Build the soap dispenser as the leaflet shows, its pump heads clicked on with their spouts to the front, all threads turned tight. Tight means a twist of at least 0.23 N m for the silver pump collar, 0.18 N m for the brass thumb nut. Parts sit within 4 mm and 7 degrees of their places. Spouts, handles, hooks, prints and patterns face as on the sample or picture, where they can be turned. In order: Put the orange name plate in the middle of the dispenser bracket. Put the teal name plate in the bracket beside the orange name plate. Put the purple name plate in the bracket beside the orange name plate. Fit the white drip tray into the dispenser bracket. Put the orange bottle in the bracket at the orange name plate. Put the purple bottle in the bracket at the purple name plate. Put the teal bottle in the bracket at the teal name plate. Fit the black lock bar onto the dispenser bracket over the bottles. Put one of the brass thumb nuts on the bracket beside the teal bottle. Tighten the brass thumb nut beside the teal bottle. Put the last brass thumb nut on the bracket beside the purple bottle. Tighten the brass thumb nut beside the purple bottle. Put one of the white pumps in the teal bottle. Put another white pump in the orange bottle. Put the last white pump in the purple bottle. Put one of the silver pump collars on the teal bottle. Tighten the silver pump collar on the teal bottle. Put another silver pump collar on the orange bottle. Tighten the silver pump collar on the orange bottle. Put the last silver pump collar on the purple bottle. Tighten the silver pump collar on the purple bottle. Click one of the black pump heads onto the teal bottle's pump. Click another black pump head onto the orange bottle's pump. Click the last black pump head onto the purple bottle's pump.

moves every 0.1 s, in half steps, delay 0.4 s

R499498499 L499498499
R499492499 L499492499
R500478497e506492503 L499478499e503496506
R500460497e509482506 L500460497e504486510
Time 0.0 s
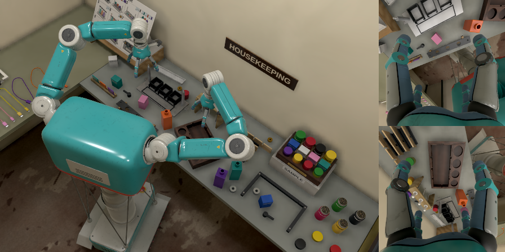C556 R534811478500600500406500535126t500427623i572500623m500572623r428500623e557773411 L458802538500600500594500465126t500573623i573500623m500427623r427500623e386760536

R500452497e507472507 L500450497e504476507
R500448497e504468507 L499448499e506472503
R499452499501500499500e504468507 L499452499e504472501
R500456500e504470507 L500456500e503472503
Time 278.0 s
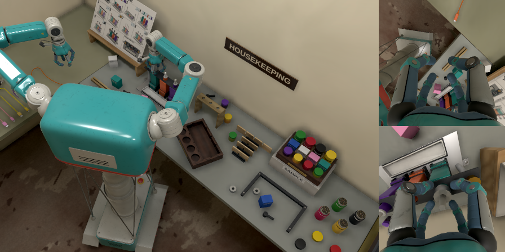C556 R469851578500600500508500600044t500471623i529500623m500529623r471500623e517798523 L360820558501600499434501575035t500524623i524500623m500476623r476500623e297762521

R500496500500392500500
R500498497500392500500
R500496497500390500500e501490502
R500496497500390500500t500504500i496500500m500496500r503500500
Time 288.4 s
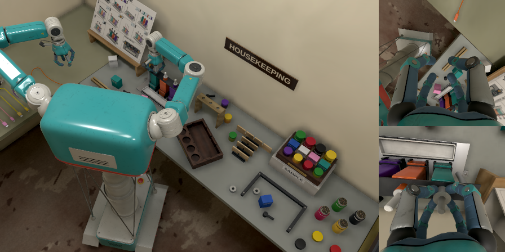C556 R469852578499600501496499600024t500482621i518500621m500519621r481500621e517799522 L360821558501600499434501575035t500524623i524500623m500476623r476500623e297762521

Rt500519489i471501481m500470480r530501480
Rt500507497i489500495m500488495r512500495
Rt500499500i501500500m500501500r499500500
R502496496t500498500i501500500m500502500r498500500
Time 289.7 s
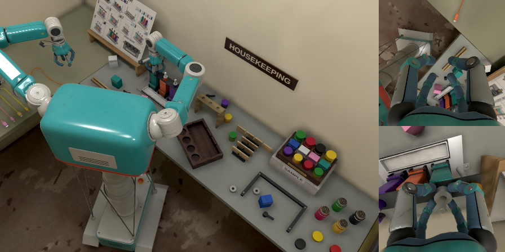C556 R469852577499600501517499599034t500477621i523500622m500525622r475500622e517799522 L360820558501600499434501575035t500524623i524500623m500476623r476500623e297762521

R499446498
R505428494t500498501i502500500m500502500r498500500
R532420479502496499500t500496502i504500501m500503501r497500501
R560424463502492499500t500495502i504500501m500503501r497500501
R585450446500488500500t500496501i504500501m500503501r497500501
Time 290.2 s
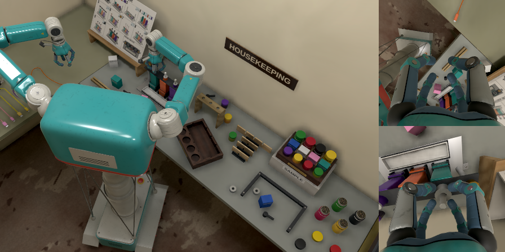C556 R469848577499600500512500599034t500477621i523500622m500525622r475500622e517796523 L360820558501600499434501575035t500524623i524500623m500476623r476500623e297762521

R600474437497486500500m500502500e595488444
R605486434497486500500e594490435
R604488435500486500500t500499500e588494427
R604488435500486500500e580494420
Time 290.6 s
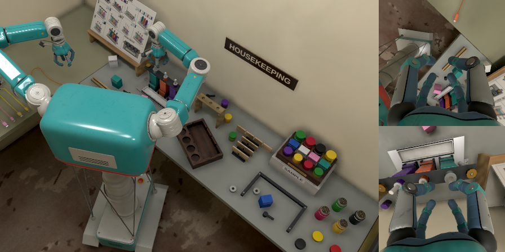C556 R478832572500600502508498600041t500473623i527500622m500527623r473500623e530790517 L360820558501600499434501575035t500524623i524500623m500476623r476500623e297762521

R605486436499486498500e572488413
R605488434499486498500
R604488435499486498500
R605486436498486501500
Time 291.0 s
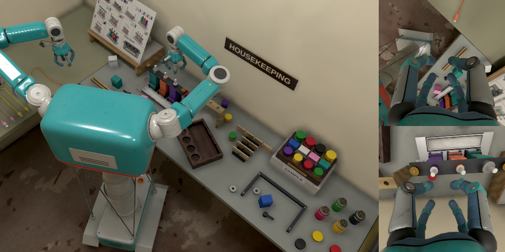C556 R501829558499600501497499600044t500471623i528500623m500529623r471500623e550788500 L360820558501600499434501575035t500524623i524500623m500476623r476500623e297762521

R603486438498486501500
R604488435499486498500
R604488435499486498500
R602486436500486500500
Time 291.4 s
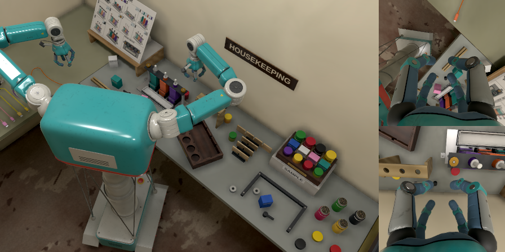C556 R528826542500600501485499599044t500471623i528500623m500529623r471500623e563784479 L360820558501600499434501575035t500524623i524500623m500476623r476500623e297762521

R603486438500486500500
R605486436500486500500
R603488438498486501500
R603488438498484501500
